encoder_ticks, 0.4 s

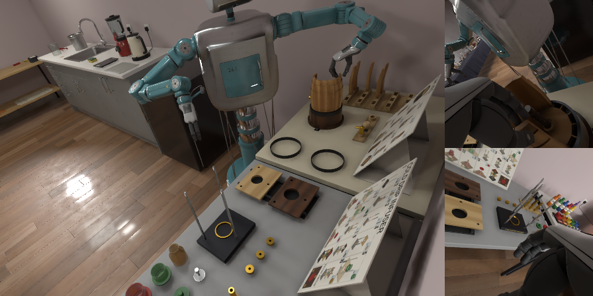R joints 32 65 -34 139 39 -83 57, 412 -271 962, 0 0 -100, 100 0 0, 59, tips 15 10 124, 24 84 125, 6 84 125. L joints 116 96 -111 105 125 -95 -96, 286 429 1010, -3 -1 -100, 29 96 -2, 18, tips 15 -30 125, 23 -63 126, 6 -63 125. Torso joints 324. Base. Camera 1385 -138 1575, -80 -3 -60, 11 97 -21
2412,2784,1664,3625,2493,1102,2700,59,15,10,124,24,84,125,6,84,125,3365,3145,783,3247,3471,970,957,18,15,-30,125,23,-63,126,6,-63,125,324,0,0,2048

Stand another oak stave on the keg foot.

2410,2784,1663,3626,2490,1103,2701,60,15,9,124,24,85,125,6,84,125,3472,3226,795,3235,3461,926,1096,17,15,-31,125,23,-64,125,6,-63,125,325,0,0,2048
